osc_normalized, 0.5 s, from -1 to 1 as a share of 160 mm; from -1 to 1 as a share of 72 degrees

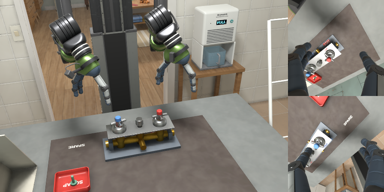R 536 -151 229, 0 0 -100, -71 -71 0, 119, tips 0 -69 145, 12 67 147, -12 67 147. L 534 149 229, 0 0 -100, 71 71 0, 119, tips 0 68 146, 12 -67 147, -12 -67 147. Base. Camera 1346 -131 693, -84 17 -51, 22 98 -4

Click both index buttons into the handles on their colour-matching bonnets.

done
